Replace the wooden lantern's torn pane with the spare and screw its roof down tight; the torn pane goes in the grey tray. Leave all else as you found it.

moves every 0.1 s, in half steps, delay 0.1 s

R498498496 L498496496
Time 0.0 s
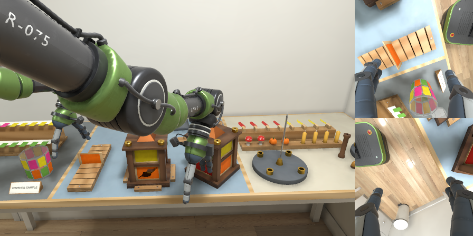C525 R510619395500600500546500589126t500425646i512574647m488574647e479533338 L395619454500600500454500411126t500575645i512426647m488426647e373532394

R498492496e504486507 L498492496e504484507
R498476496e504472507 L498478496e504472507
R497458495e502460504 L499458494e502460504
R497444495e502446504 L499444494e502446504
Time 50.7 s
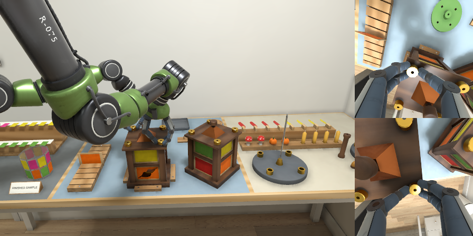C525 R481608439505600499600495496015t500484644i512516646m488516646e453550363 L454608468495600498597505525015t500516644i512484646m488483646e366553418

hold
hold
R499496498501502502500t500508497i500494498m500494498 L500496500500502500500t500493498i500506498m500507498
R497496497501512502500t500499500i500499500m500499500 L500496500500512500500t500501500i500501500m500501500
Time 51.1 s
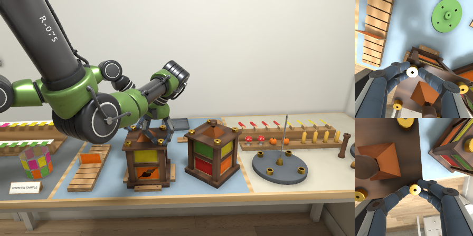C525 R481608439505600499600495497015t500484644i512516646m488516646e453550364 L454608468495600498596505527015t500516644i512484646m488483646e366553418

R497494500501552502500t500498500i500501500m500501500 L499496498502552499500t500501500i500499500m500499500
R497494500500596500500t500498500i500503500m500502500 L500494497500596497500t500502500i500498500m500498500
R496494501500630500500t500498500m500502500 L502494496500630497500t500503500i500497500m500497500
R498496501501648502500 L502494496499646496500
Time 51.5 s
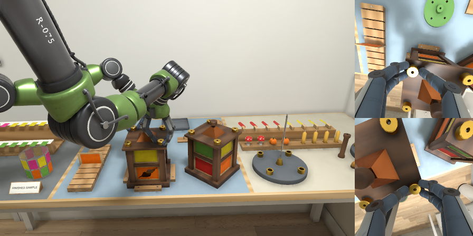C525 R481608439505600498594495467020t500481644i512519646m488518647e452551361 L454608468494600500600506497020t500519645i512482646m488481647e367553419

R498498501503654500500 L500496494497654497500
R500498503503656500500 L500498494497656497500t500502500i500498500m500499500
R501500502502656499500t500499500i500501500m500502500 L499500496499656498500m500499500
R504500502502646499500t500498501i500502501m500503500 L496500495500648500500t500502501m500499500
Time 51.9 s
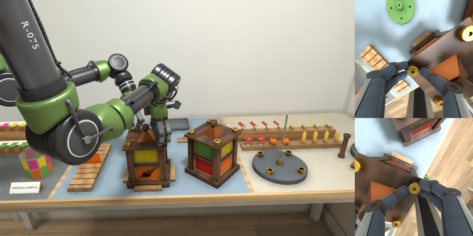C525 R481608439501600494529494405023t500480644i512520646m488519647e445554350 L453608468497600504557505418025t500521645i512479647m488479647e376550427

R503500503502608499500t500498501 L496500495500608500500i500499500m500499500
hold
Rt500499500i500501500 L497498497498526501500
Rt500499500 L497498497500510500500
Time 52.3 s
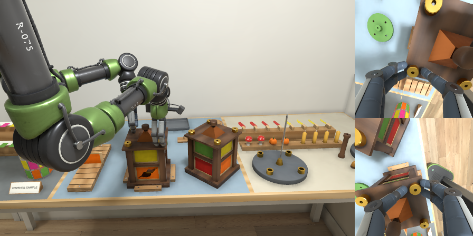C525 R482608440499600495485494401026t500478645i512521647m488522647e443554347 L453608467499600505515505401028t500523646i512478647m488478647e381548430

L499498498
hold
hold
Rt500503500i500496500m500496500 Lt500495500i500504500m500505500
R500500497500498500500t500504500i500495500m500495500 L497498500500498500500i500505500
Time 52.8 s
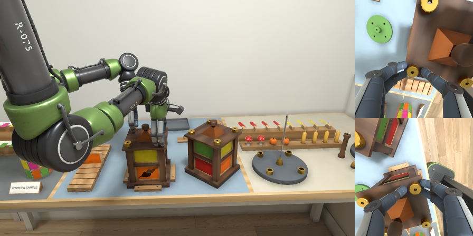C525 R482608440499600495483495402027t500477645i512522647m488522647e443554347 L453608467499600505512505401027t500523646i512478647m488478647e382548430

R499500496500496500500t500504500i500495500m500495500 L497498500500496500500t500495500i500505500m500505500
R500500497500494500500t500504500i500495500m500495500 L497500500500494500500t500498500i500502500m500502500
R499498498502486499500t500500501i500499500m500499500 L497500497499484498500t500494497i500504498m500505498
R498498501502448499500t500505498i500496498m500496498 L499500498499448498500t500489495i500507497m500508497
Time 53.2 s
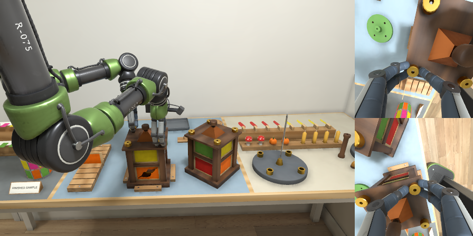C525 R482608439499600495485495401018t500481645i512517647m488517647e443554347 L453608467499600505515505401019t500519646i512483647m488482647e381548430

R497498500503406500500t500510496i500492497m500493497 L500500497497404500500t500487495i500509497m500510496
R496498501503372500500t500513494i500490496m500490496 L502498499497372500500m500510496
R496498501504354502500t500513494i500489496m500489496 L502498499499356498500t500487495i500509497m500511496
R494496500503348503500t500515494i500489496m500489496 L502496499499348498500t500485494i500510497m500513496
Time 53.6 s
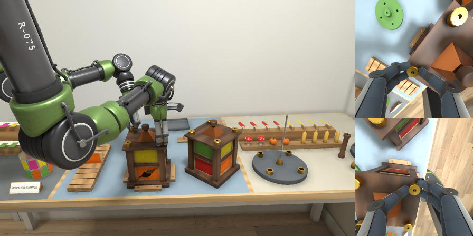C525 R482608439502600495542494409015t500483644i512515646m488516646e445553351 L453608468496600503567505426016t500517645i512484646m488483646e375551426

R494496500503346503500t500515494m500488496 L502496499502346499500t500484493i500511496m500513495
R495496497501346502500 L501498502502346499500
R496496495500352500500 L500498503502354499500m500513495
R496496495498390501500 L501498502502392499500
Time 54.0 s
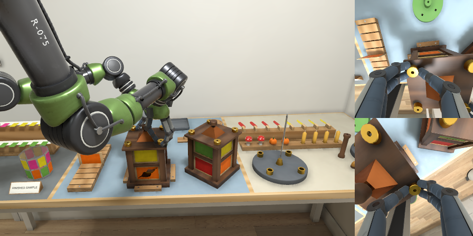C525 R481608439505600498591494460015t500483644i512515646m488516646e450552357 L453608468494600500599506490015t500516644i512485646m488484646e369553421

hold
hold
hold
hold
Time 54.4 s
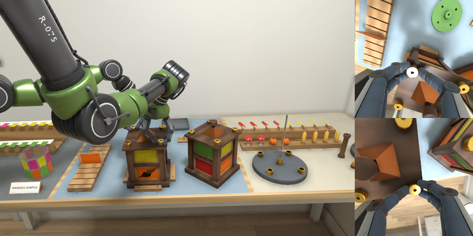C525 R481608439505600499600495495015t500484644i512515646m488516646e453550363 L454608468495600498596506526015t500516644i512484646m488483646e367553418

Rt500512495i500490496m500490496
Rt500507498i500494498m500494498 L499496498502500499500t500489496i500509497m500511496
R497496497501502502500t500502499i500498499m500498499 L500496500502502499500t500496499i500503499m500504499
R497496497501512502500t500499500i500501500m500501500 L500496500502512499500t500501500i500499500m500499500
R497496497501552502500t500498500i500502500m500502500 L502496499500552497500t500502500i500498500m500498500
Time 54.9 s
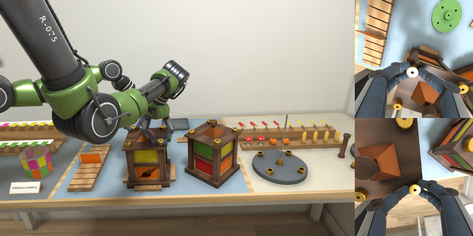C525 R481608439505600499600495495018t500482644i512517646m488517646e453550363 L454608468495600499597505525017t500517645i512483646m488482647e366553418

R497494500501596502500t500497500i500502500m500503500 L500494497500596497500t500503500i500497500m500497500
R497494500501630502500i500502500 L500494497500630497500
R498496501501646502500 L500496494499646498500
R500498503500652500500 L500498494497652497500t500502500i500498500m500499500
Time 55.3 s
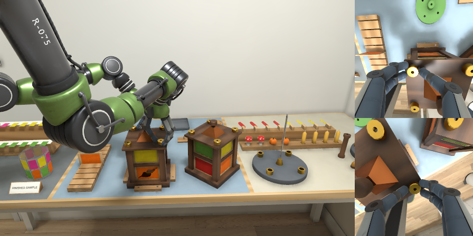C525 R481608439504600497586495449023t500480644i512519646m488520646e450552358 L453608468495600501597505477023t500519645i512480646m488479647e368553420

R500498503502654499500i500502500m500501500 L500498494497656497500
R501500502502654499500t500499500m500502500 L499498496499656498500t500502501m500499500
R503502500502646499500t500498501i500502500 L496500495500648500500t500502501
R501500502502608499500t500498501 L496500495500608500500
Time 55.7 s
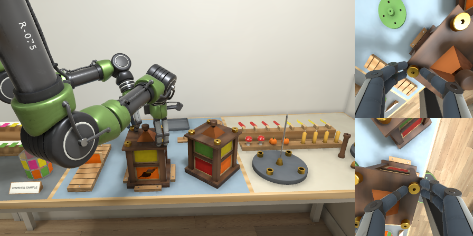C525 R482608439501600494519494402025t500479645i512521646m488521646e445553350 L453608468498600505548505413026t500522645i512479646m488478647e376550427

R500498503 L496498495497564500500t500501500i500499500
Rt500499500 Lt500501500
R499498498502510499500
L499498498500502500500
